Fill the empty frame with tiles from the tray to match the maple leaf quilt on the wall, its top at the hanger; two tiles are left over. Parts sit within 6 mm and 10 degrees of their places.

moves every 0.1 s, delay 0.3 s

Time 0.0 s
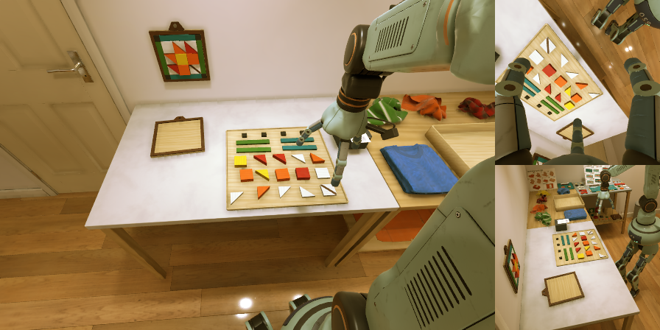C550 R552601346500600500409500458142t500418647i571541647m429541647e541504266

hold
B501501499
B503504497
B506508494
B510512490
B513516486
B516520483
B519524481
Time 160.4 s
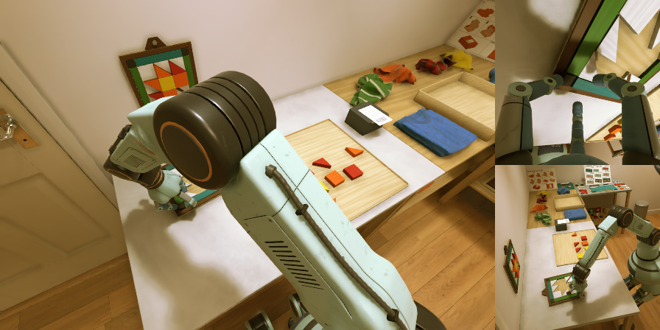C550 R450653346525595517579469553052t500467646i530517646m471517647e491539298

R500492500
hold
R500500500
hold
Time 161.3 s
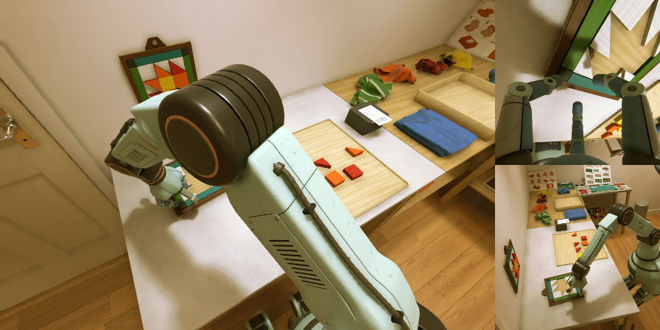C550 R451650346525595517578470554050t500467646i529517646m471517647e493537298

R557500521489463498500t500503499i495497498m505497498
R560500522489461498500t500501500i498499500m501499500
R560499521490461498500t500503499i497498499m504498499
R560499522491460498500t500505499i495497499m505497499
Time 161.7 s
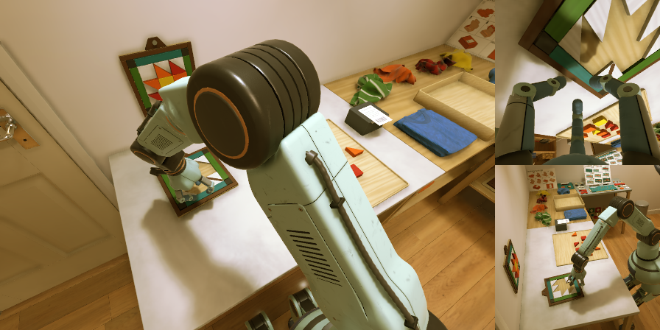C550 R466647352522596515556475579040t500472646i525515646m476514646e503530299

R560500522491460498500t500499501i501501501m499501501
R559500522492461498500t500502500i498499500m502499500
R559500522492460499500t500498501i503501501m497502501
R559500521492460499500
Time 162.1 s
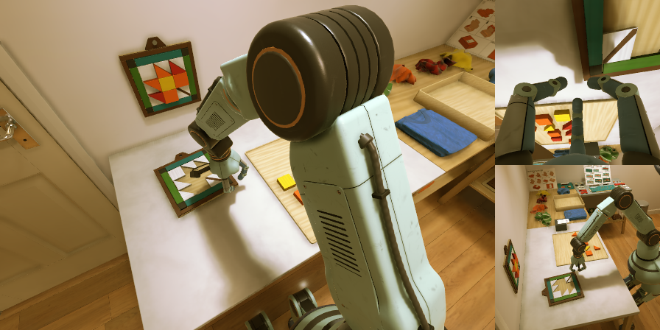C550 R492647361516598511502488599033t500475646i521512645m479512645e517524302

R559500522493460500500i502501501
R559500522494460500500
R560500522495459501500
R559500522495459501500
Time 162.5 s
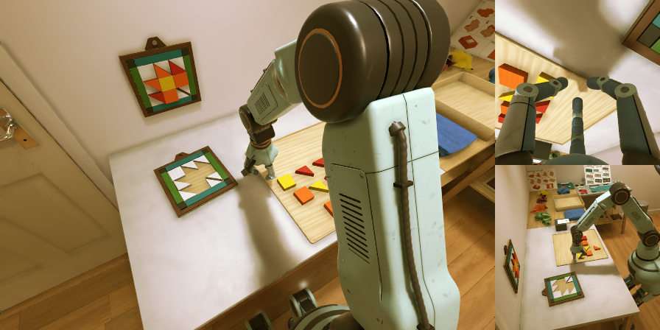C550 R518647370511599507446500584034t500475646i522512646m478513646e528523306

R559500522496459501500
R560501522496459501500
R556505520497462502500
R549510518498466502500
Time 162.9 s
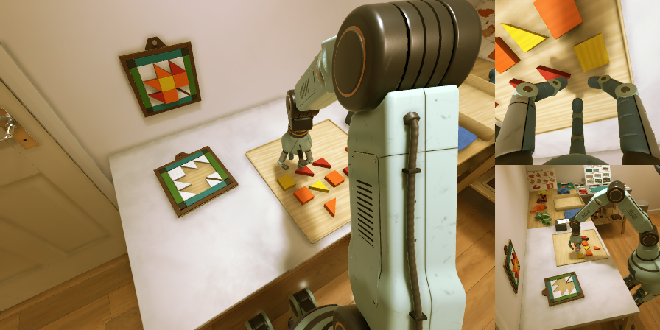C550 R543647379506600503408504539036t500474647i523513647m478513646e539526312

R532518512499477501500
R514523505499490500500
R503517501
R500506500501499499500
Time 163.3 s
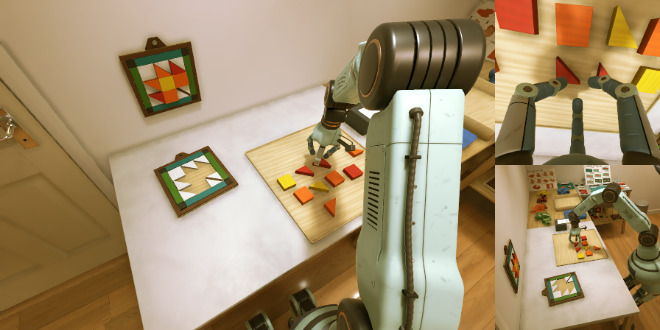C550 R567649387501600500401501484036t500474647i523513647m478513646e551533320

hold
hold
R500504502
R500508503500500501500
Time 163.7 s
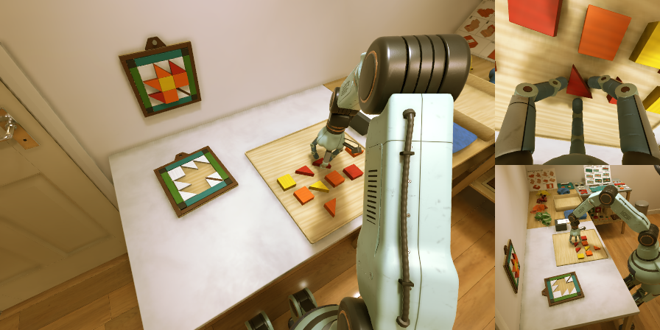C550 R571655388501600499403501474036t500474647i523513647m478513646e554537323

R500506502
hold
hold
Rt500505500i495497500m504498500
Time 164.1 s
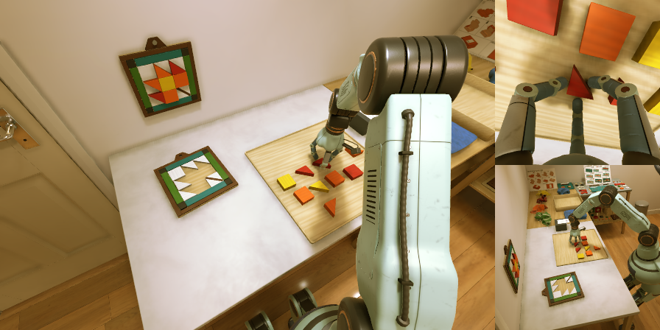C550 R571657389500600500403500474036t500474647i523513647m478513646e554538324

R500501499
Rt500505500i495497500m504498500
Rt500505500i495497500m504497500
Rt500501500i499500500m501499500
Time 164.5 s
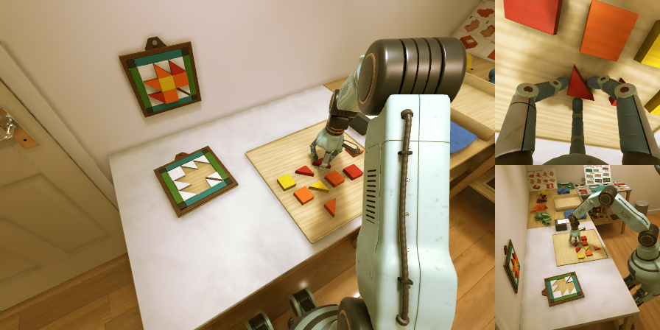C550 R571657389500600500403500474032t500476647i521512647m479513646e554539324

Rt500508496i489493494m510494495
Rt500517491i478487486m521488487
Rt500523487i471483480m528484481
R500498500
R500494500t500521489m526486483
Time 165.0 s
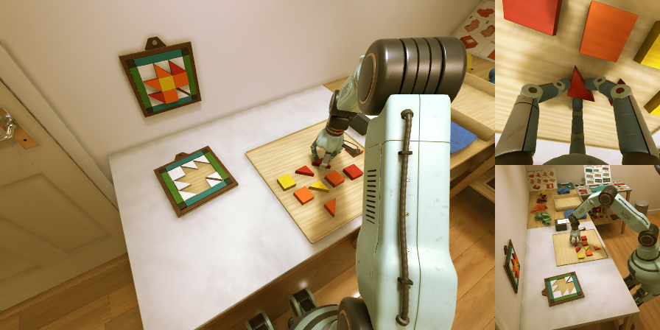C550 R571657389500600500403500474025t500480646i518510647m482510646e554539324

R500485500
R496477499
R480477495
R461482490499499500500
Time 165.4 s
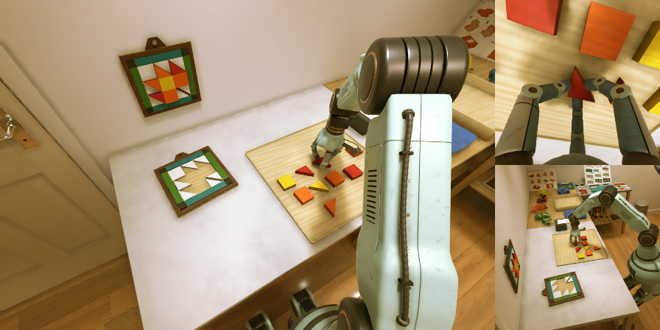C550 R571656389500600500403500474022t500481645i517510646m483510645e554538324

R448490487
R441497486500499500500
R439500485500499500500
R437500484
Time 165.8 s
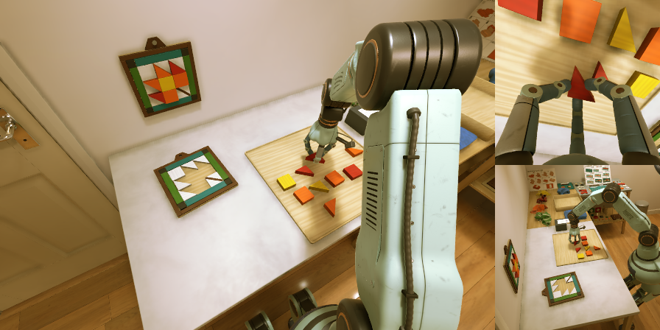C550 R559647386500600500404500474022t500481645i517510646m483510645e549532319

R439500484500499501500
R439500485500498501500
R440499486
R438500485
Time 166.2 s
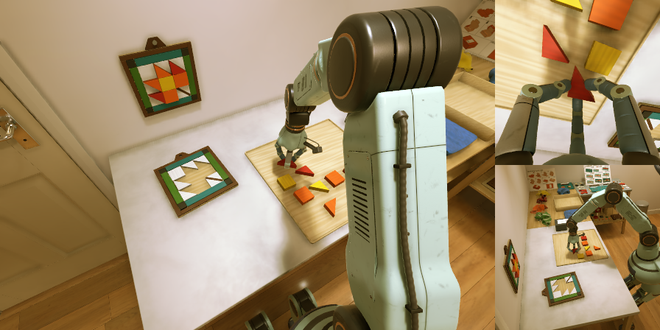C550 R533647380501600500404501472022t500481645i517510646m483510645e538528314

R439500484500499500500
R439500484500498500500
R438500485
R439500485500499501500
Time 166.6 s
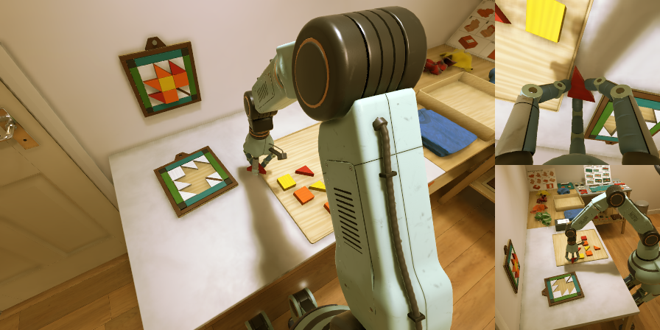C550 R506647374501600500404501471022t500481645i517510646m483510645e527527310

R438500485i472483480m526487483
R438500485500499501500
R441502486
R444505486499499501500
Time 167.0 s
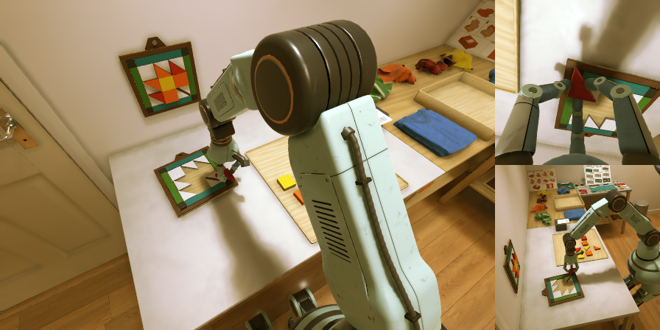C550 R479647367501600501405502469022t500482645i517510646m483510645e516530308

R460513490
R479519495500499501500
R493514498
hold
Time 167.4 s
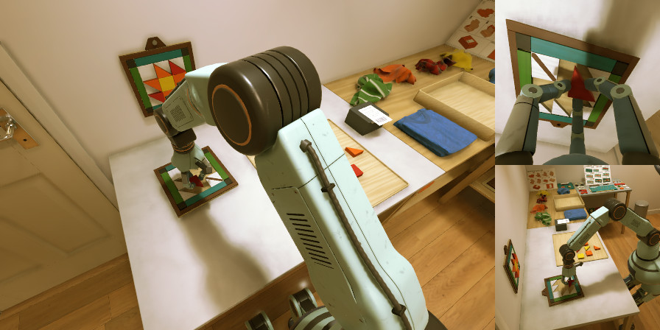C550 R455648361501600500405501468022t500482645i517510646m483510645e504536307

R500500500
hold
R500501501
R502503501499500500500
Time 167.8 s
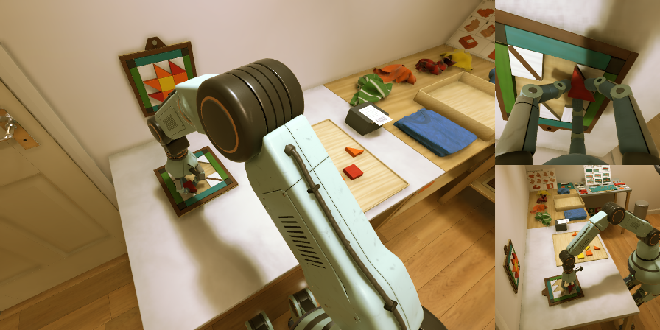C550 R451653360501600500406501467022t500482645i517510646m483510645e500540308

R503504501498500500500
R502505501
R500505500m526488484
R497504498
R496501497
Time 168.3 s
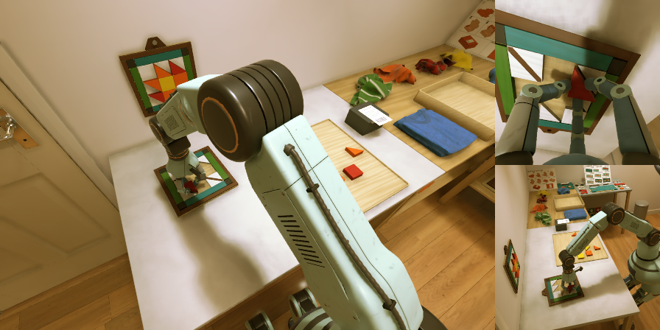C550 R452654361501600499406500467022t500482645i517510646m483510645e500541309

R497500498
hold
hold
hold
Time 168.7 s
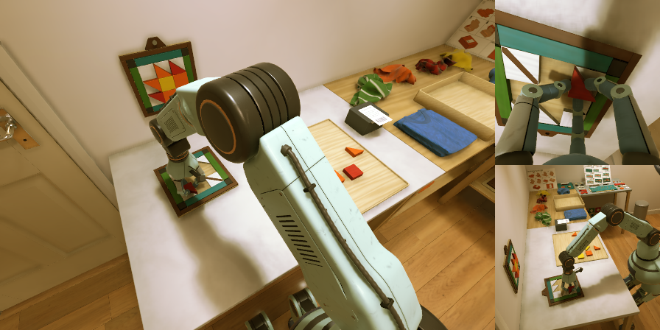C550 R451655360501600499406500467022t500482645i518510646m483510645e499542309

Rt500511495i484491491m514493493
Rt500499500i499500500m501500500
Rt500498500i502501500m498501500
Rt500496500i503502500m497502500
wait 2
